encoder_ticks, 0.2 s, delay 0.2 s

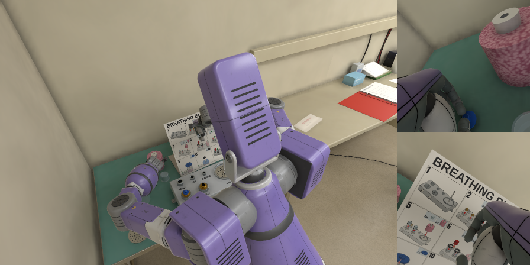R joints 109 49 -82 116 55 -94 84, 517 -179 211, -1 0 -100, 94 -34 -1, 13, tips 17 27 107, 17 67 107, 7 44 74, -10 40 66. L joints 92 25 -91 76 36 -69 85, 625 113 11, 1 0 -100, -94 -35 -1, 1, tips 17 -34 107, 19 -55 108, 6 -44 74, -10 -40 66. Torso joints 470. Base. Camera -171 349 910, 63 -48 -61, -64 -76 -7
3286,2605,1120,3370,2671,979,3000,13,17,27,107,17,67,107,7,44,74,-10,40,66,3090,2328,1010,2908,2463,1261,3015,1,17,-34,107,19,-55,108,6,-44,74,-10,-40,66,470,0,0,2048

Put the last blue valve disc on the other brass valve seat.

3286,2605,1120,3370,2671,979,3000,13,17,26,107,17,67,107,7,44,74,-10,40,65,3110,2343,1022,2947,2478,1234,3002,0,18,-39,104,20,-51,106,6,-44,69,-10,-40,61,470,0,0,2048
